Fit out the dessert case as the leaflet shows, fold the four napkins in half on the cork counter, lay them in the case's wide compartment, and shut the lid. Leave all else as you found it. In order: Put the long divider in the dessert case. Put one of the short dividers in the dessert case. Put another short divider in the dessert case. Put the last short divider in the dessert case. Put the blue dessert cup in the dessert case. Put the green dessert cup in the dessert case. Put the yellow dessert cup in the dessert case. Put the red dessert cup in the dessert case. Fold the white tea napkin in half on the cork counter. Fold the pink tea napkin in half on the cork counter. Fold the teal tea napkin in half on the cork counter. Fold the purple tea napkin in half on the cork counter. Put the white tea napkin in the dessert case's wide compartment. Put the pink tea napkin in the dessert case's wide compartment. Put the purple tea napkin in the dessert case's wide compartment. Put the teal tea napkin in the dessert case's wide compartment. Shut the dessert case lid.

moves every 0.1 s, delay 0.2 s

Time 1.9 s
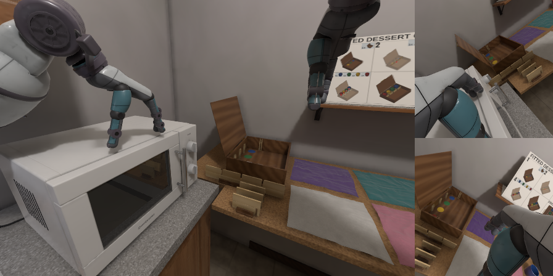C520 R560511346500600500553500585119t521486652i530630654m506630655e622492243 L454535354500600500448500415119t521514652i530370654m506370654e347544308 E532520

hold
E490499
E465498
E430496
E399494
E382492
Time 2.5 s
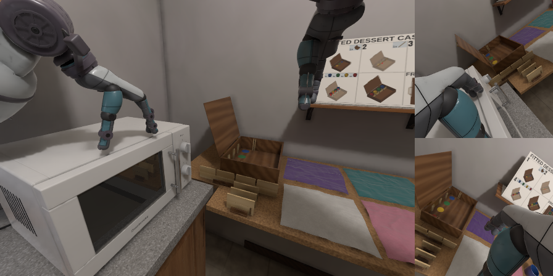C520 R556511348500600500550500586119t521486652i530630654m506630655e621493248 L449535353500600500451500413119t521514652i530370654m506370654e344544302 E530519

E386493
E409494
hold
hold
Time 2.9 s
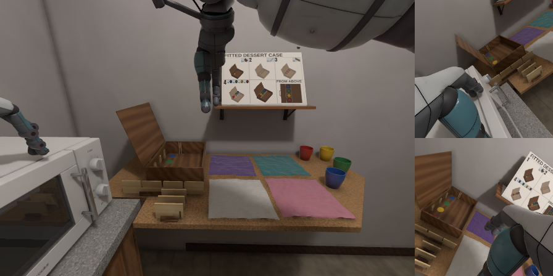C518 R499512360500600500509500600119t521486652i530630654m506630655e601493297 L401535320500600500492500400119t521514652i530370654m506370654e327545230 E505518

hold
hold
hold
hold
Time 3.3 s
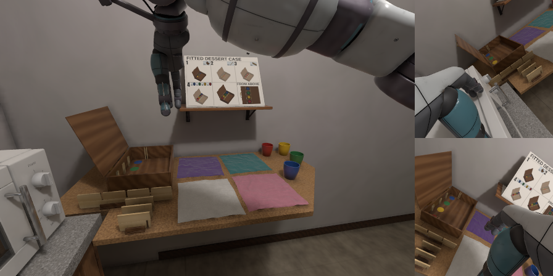C518 R474512358500600500490500600119t521486652i530630654m506630655e586493315 L385536299500600500511500401119t521514652i530370654m506370654e329545197 E494517

hold
E502500
E517502
E543505
E577508
E609511
E636513
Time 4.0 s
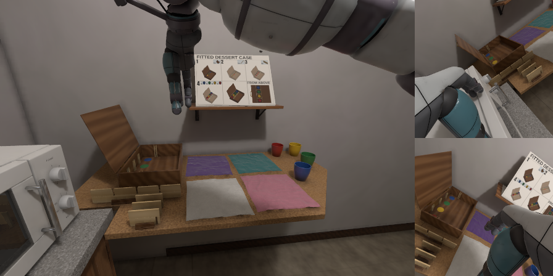C518 R481512359500600500496500600119t521486652i530630654m506630655e590493310 L389536305500600500506500400119t521514652i530370654m506370654e328545206 E498518

E655515
E665517
E665517
E656516
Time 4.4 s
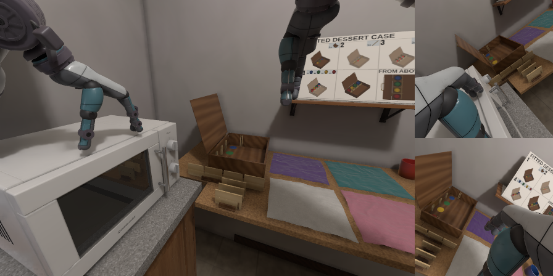C521 R547511352500600500544500590119t521486652i530630654m506630655e620492256 L440534349500600500457500410119t521514652i530370654m506370654e339544291 E526520

E637514
E611511
E578508
hold
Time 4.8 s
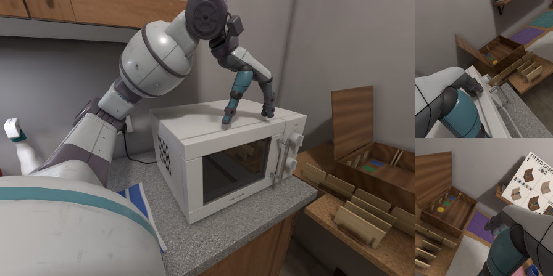C525 R618509289500600500592500538119t521486652i530630654m506630655e610490170 L536533357500600500408500461119t521514652i530370654m506370654e423542381 E568525

hold
hold
hold
hold
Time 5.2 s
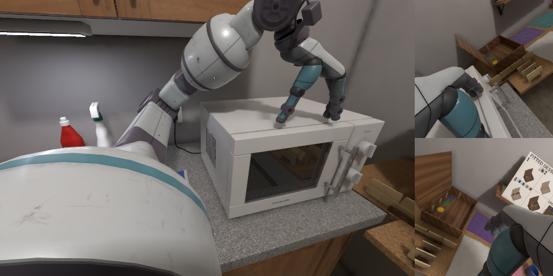C526 R628509264500600500598500519119t521486652i530630654m506630655e596490149 L562532347500600500402500480119t521514652i530370654m506370654e455541393 E579526

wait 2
E496502
E478510
E450522
E415537
E384551
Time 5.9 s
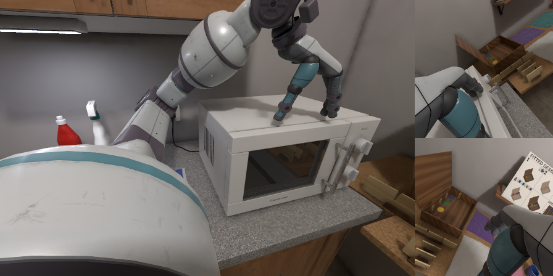C527 R628508266500600500598500520119t521486652i530630654m506630655e597490150 L561532348500600500402500479119t521514652i530370654m506370654e453541393 E579526

E360562
E346568
E345569
E355565
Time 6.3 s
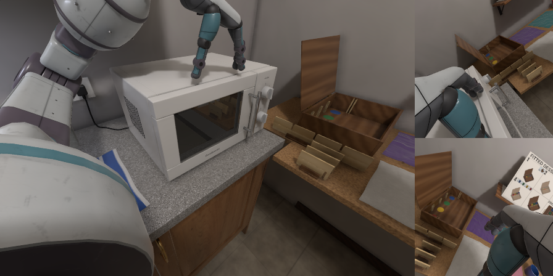C537 R602504314500600500582500557119t521486652i530630654m506630655e619485196 L507528363500600500419500442119t521514652i530370654m506370654e391537362 E555537

E376555
E407541
E443525
hold
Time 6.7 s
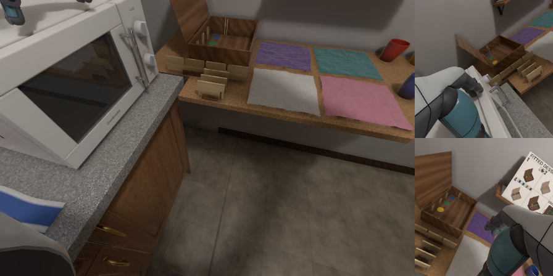C554 R526498362500600500529500596119t521486652i530630654m506630655e613479280 L421521342500600500472500404119t521514652i530370654m506370654e331531269 E517554

hold
hold
hold
hold
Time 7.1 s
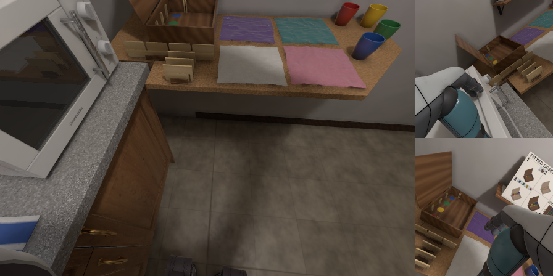C558 R507497366500600500515500599119t521486652i530630654m506630655e605478297 L406520331500600500486500401119t521514652i530370654m506370654e327530246 E509557

hold
E498498
E485481
E463453
E440423
E428407
E433414
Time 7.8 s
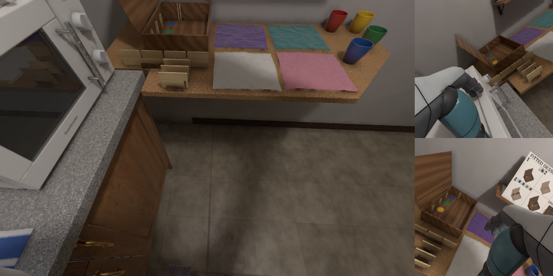C554 R500498365500600500510500599119t521486652i530630654m506630655e602479301 L401521325500600500491500400119t521514652i530370654m506370654e327531236 E506554

E454441
hold
hold
hold
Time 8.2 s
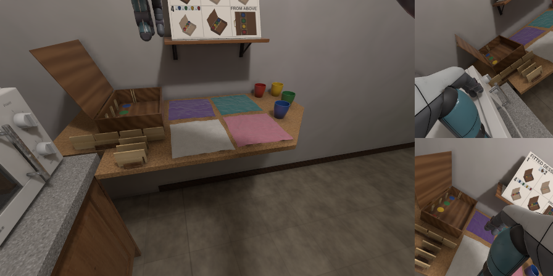C534 R464505357500600500483500599119t521486652i530630654m506630655e579487322 L380529292500600500518500402119t521514652i530370654m506370654e332538186 E490534

hold
hold
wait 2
B505497506
B514491516
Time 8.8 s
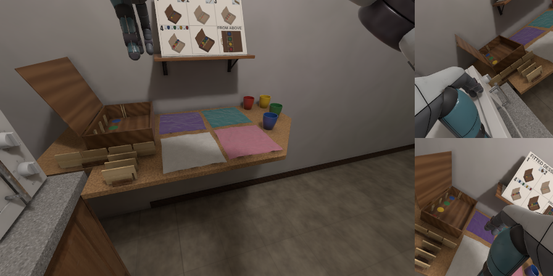C532 R460506355500600500480500598119t521486652i530630654m506630655e576488324 L377530287500600500521500402119t521514652i530370654m506370654e333539180 E488531

B525484529
B535478539
B544473548
B551470556
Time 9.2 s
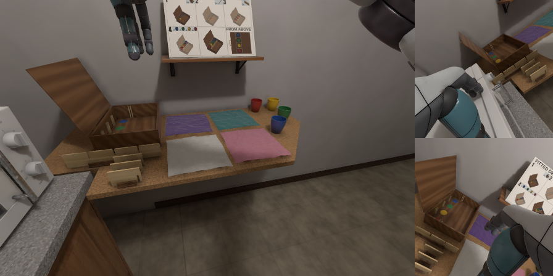C532 R460506355500600500480500598119t521486652i530630654m506630655e577488322 L378530287500600501521501402119t521514652i530370654m506370654e332539182 E488531

B555468561
B557467564
B557467564
B555468562
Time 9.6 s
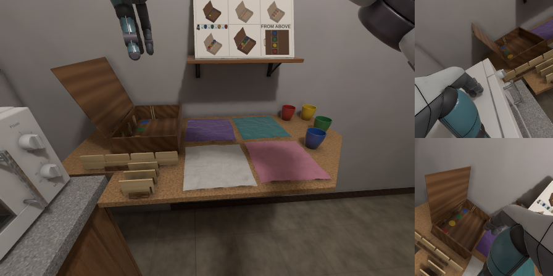C532 R460506355500600500480500598119t521486652i530630654m506630655e577488320 L377530287500600500521500402119t521514652i530370654m506370654e331539181 E488531

B551470556
B545473549
B536478541
B526484531
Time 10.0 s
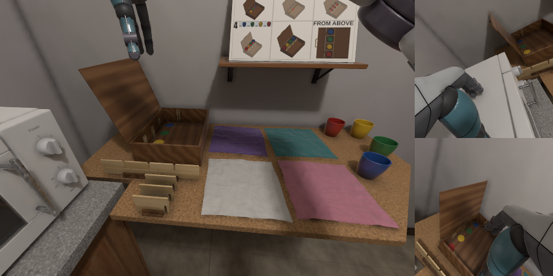C532 R460506355500600499480501598119t521486652i530630654m506630655e577487320 L377530287500600500521500402119t521514652i530370654m506370654e332539180 E488531

B516491519
hold
hold
hold
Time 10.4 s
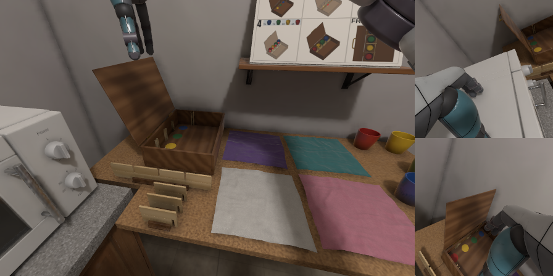C532 R460507355500600499480501598119t521486652i530630654m506630655e576487323 L377530287500600500521500402119t521514652i530370654m506370654e333539180 E488531

hold
hold
hold
hold
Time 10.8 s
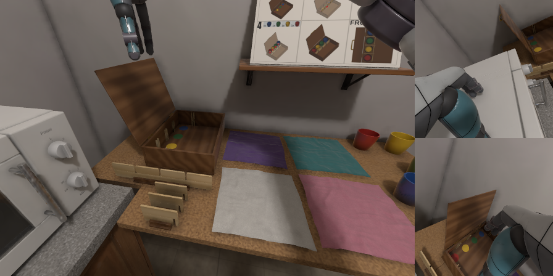C532 R460506355500600500480500598119t521486652i530630654m506630655e576488325 L377530287500600500521500402119t521514652i530370654m506370654e333539180 E488531

hold
hold
R500502499500497500500t500502501i500498501m500498500
R501505500501494500500t500505501i500494501m500494500
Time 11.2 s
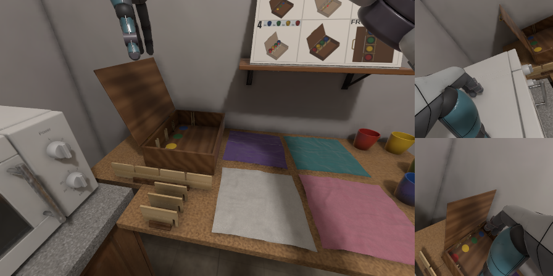C532 R460506355500600500480500598119t521486652i530630654m506630655e576488324 L378530287500600500521500402119t521514652i530370654m506370654e333539180 E488531

R501509500501490499500t500509501i500491501m500491500
R502511499501486499500t500510501i500490500m500489500
R502514498501484499500t500511500i500491500m500489500
R502515498501483499500t500510500i500491500m500489500
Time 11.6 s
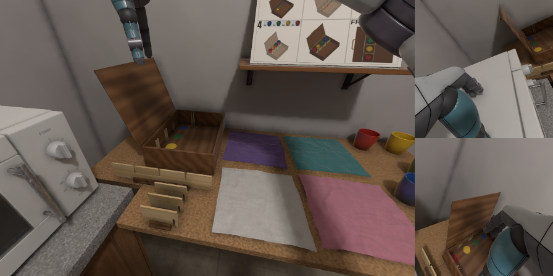C532 R460509355501600501470499595108t522494653i530621655m506623654e578490325 L377530287500600500521500402119t521514652i530370654m506370654e333539180 E488531

R502515498501482499500t500511500i500490500m500489500e515518504
R502515498501482499500t500511500i500489500m500489500e516517503
R502515498501482500500t500511500i500489500m500489500e515518503
R502515498501482500500t500510500i500489500m500489500e513520504
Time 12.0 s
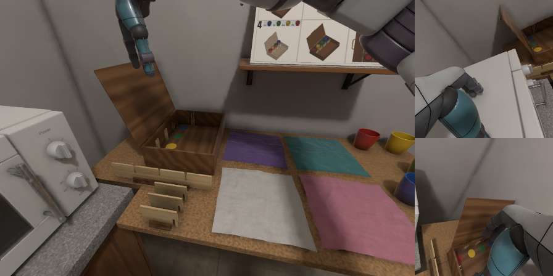C532 R461515354502600503447498585082t522507653i530609655m506609654e583497327 L378530287500600500521500402119t521514652i530370654m506370654e333539180 E488531

R502515499502482499500t500510500i500489500m500489500e511520504
R502516498502482499500t500509500i500489500m500489500e510518503
R502516498501482499500t500509500i500489500m500489500
R502515498501482499500t500509500i500494500m500494500
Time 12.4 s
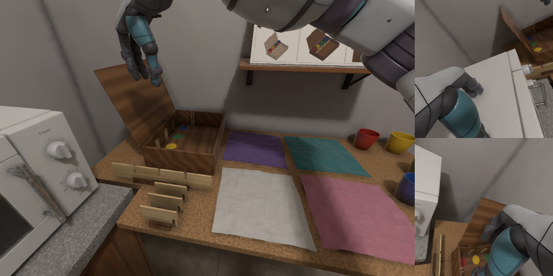C532 R462521353503600507427497568055t522519653i530595655m506595655e588504328 L377530287500600500521500402119t521514652i530370654m506370654e333539180 E488531

R502515498501482499500t500509500i500494500m500495500
R502515499501482499500t500501500m500498500
R502515499501482499500t501509498i500490498m500494499
R502515498501482499500t500501500i500499500m500498500e505516502
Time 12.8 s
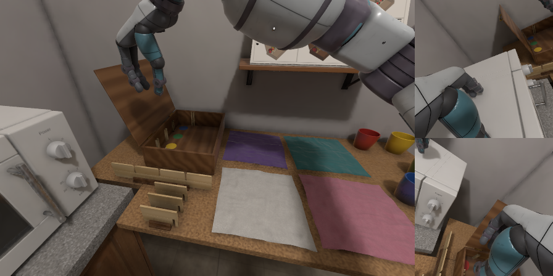C532 R463527353502600509412497548036t522530653i530585655m506586655e592512330 L378530287500600500521500402119t521514652i530370654m506370654e333539180 E488531

R502515498501482499500t500504499i500498499
R502515498501482499500t500510498i500495499m500497499
R502515498501483499500t499500500i500502500m500501500
R502516498501483499500m500501500
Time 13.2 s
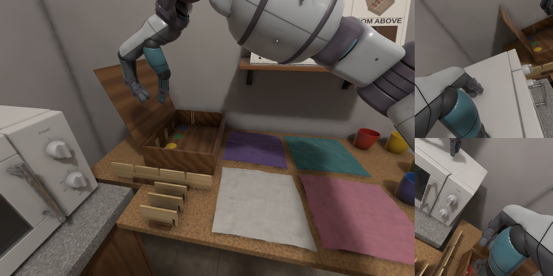C532 R463533352501599512403498523028t522533653i530581654m506583654e594519331 L378529287500600500521500402119t521514652i530370654m506370654e333539180 E488531

R502516498501482499500i500505501
R502516498502482499500e500514502
R502516498502482500500
R503516498502482501500
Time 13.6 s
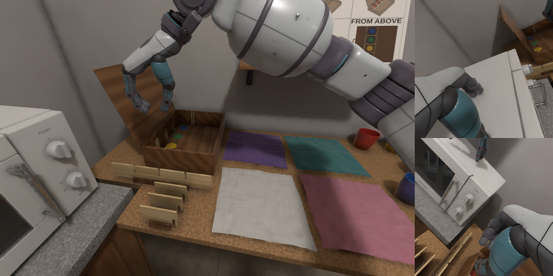C532 R464539351499599514400499498029t521533653i530583654m506583654e595527332 L378529287500600500521500402119t521514652i530370654m506370654e333539180 E488531

R504518498502483502500
R504517498503483502500
R503518498503483502500
R502518498503482502500
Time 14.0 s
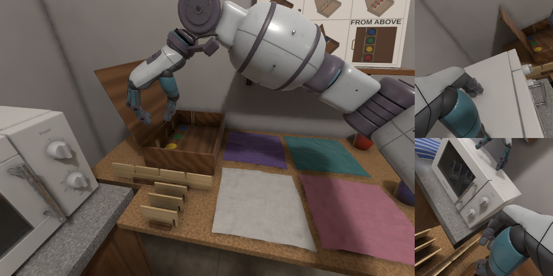C532 R465547350493598517404498473030t521533653i530583654m506584654e595534333 L378530287500600500521500402119t521514652i530370654m506370654e333539180 E488531

R503518498503482503500e501518500
R503518498503482502500e500516500
R504519498502483502500e499517500
R503518498502483502500e496517501
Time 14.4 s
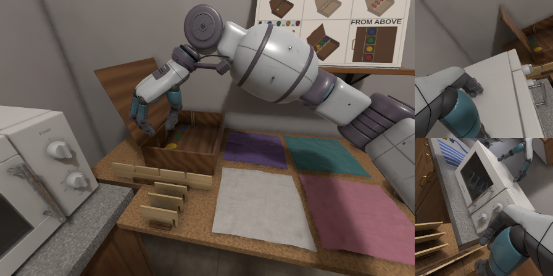C532 R466554349485597518414496450030t521533653i530583654m506584654e596543333 L377530287500600500521500402119t521514652i530370654m506370654e333539180 E488531

R503519499503483502500e498518500
R503517499503482503500e497516500
R503517498503482503500
R503518498503483502500
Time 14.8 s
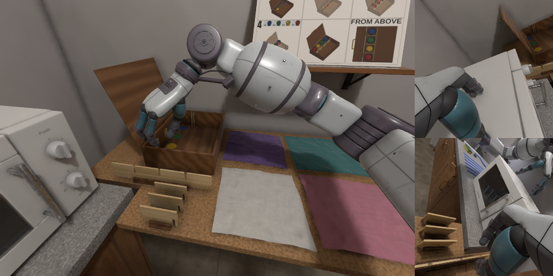C532 R467561349477596518429496430030t521533653i530583654m506584654e595550333 L377530287500600500521500402119t521514652i530370654m506370654e333539180 E488531

R503518499503483502500
R503518499503482502500
R503518499503482502500
R502518499503483502500
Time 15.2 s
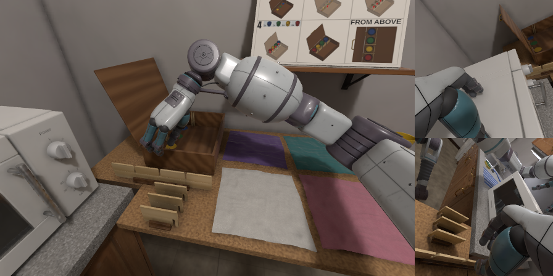C532 R468568348468594515449496414030t521533653i530583654m506584654e593556333 L377530287500600500521500402119t521514652i530370654m506370654e333539180 E488531

R503517499503484502500e493508501
R503516498503485502500e494506501
R502512499502488501500
R501509500501492500500
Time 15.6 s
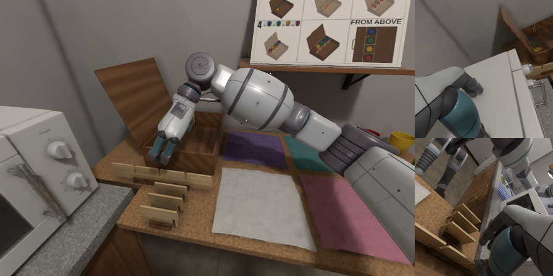C532 R469575347462592510471499404030t521533653i530583654m506584654e591562333 L378530287500600500521500402119t521514652i530370654m506370654e333539180 E488531

R500504500501496500500
hold
hold
hold
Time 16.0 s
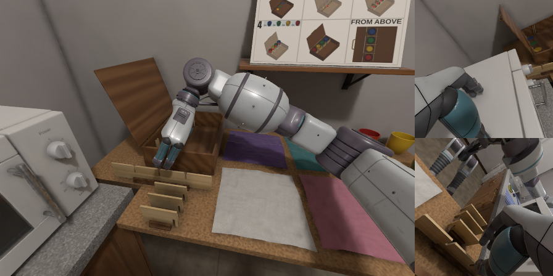C532 R469579347460591508481500402030t521533653i530583654m506584654e589564333 L378530287500600500521500402119t521514652i530370654m506370654e333539180 E488531

R500501500
R500504500
R500506500
R501506501
R501506501
